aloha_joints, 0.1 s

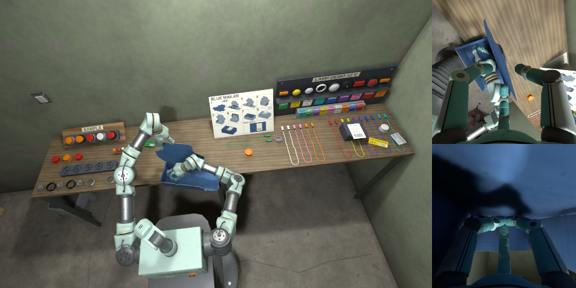R joints 69 22 -67 93 -110 70 72, 526 83 864, 5 75 -66, -89 34 32, 0, tips 0 -5 142, 4 6 144, -9 5 145. L joints 124 0 -100 39 -112 128 -6, 599 34 1148, 17 -2 -98, 98 -1 17, 45, tips 0 31 146, 27 -15 147, -26 -15 146. Torso joints 245. Base. Camera -188 -295 2238, 55 4 -83, -9 -99 -10
[2.169, 0.002, -1.741, 0.684, -1.956, 2.231, -0.113, 0.32, 0.000, 0.031, 0.146, 0.027, -0.015, 0.147, -0.026, -0.015, 0.146, 1.212, 0.384, -1.172, 1.631, -1.919, 1.222, 1.256, 0.00, 0.000, -0.005, 0.142, 0.004, 0.006, 0.144, -0.009, 0.005, 0.145, 0.245, 0.000, 0.000, 0.000]

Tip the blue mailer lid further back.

[2.164, -0.007, -1.741, 0.669, -1.953, 2.226, -0.141, 0.32, 0.000, 0.031, 0.147, 0.027, -0.016, 0.147, -0.027, -0.015, 0.147, 1.202, 0.381, -1.185, 1.625, -1.920, 1.229, 1.254, 0.00, 0.000, -0.008, 0.144, 0.005, 0.002, 0.144, -0.006, 0.004, 0.144, 0.245, 0.000, 0.000, 0.000]
